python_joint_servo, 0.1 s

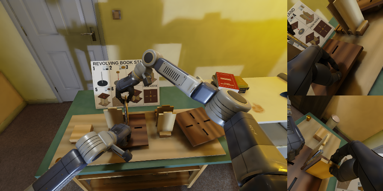R joints 9 86 -72 50 106 -75 -52, 576 51 193, 1 6 -100, 0 100 6, 2, tips 15 37 124, 25 53 125, 9 54 125, -10 43 56, -22 41 51. L joints 52 38 -90 118 21 -69 27, 442 49 62, 16 -9 -98, -86 48 -18, 1, tips 15 -36 124, 16 -59 125, 6 -44 74, -10 -40 66, -21 -39 60. Torso joints 535. Base. Camera 116 -6 606, 76 -5 -64, -7 -100 0
right.servo_j([0.157, 1.505, -1.255, 0.877, 1.853, -1.305, -0.904])
right.gripper.move(0.002)
right.move_thumb(0.015, 0.037, 0.124)
right.move_index(0.025, 0.053, 0.125)
right.move_middle(0.009, 0.054, 0.125)
right.move_ring(-0.010, 0.043, 0.056)
right.move_little(-0.022, 0.041, 0.051)
left.servo_j([0.914, 0.668, -1.571, 2.067, 0.370, -1.205, 0.463])
left.gripper.move(0.001)
left.move_thumb(0.015, -0.036, 0.124)
left.move_index(0.016, -0.059, 0.125)
left.move_middle(0.006, -0.044, 0.074)
left.move_ring(-0.010, -0.040, 0.066)
left.move_little(-0.021, -0.039, 0.060)
torso.move(0.535)
base.move(0.000, 0.000, 0.000)

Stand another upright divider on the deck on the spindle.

right.servo_j([0.151, 1.488, -1.261, 0.864, 1.846, -1.301, -0.920])
right.gripper.move(0.000)
right.move_thumb(0.018, 0.065, 0.111)
right.move_index(0.020, 0.040, 0.119)
right.move_middle(0.005, 0.041, 0.118)
right.move_little(-0.021, 0.041, 0.051)
left.servo_j([0.918, 0.664, -1.577, 2.056, 0.367, -1.196, 0.459])
left.gripper.move(0.003)
left.move_thumb(0.015, -0.034, 0.124)
left.move_index(0.015, -0.060, 0.125)
left.move_middle(0.006, -0.044, 0.075)
left.move_little(-0.022, -0.039, 0.060)
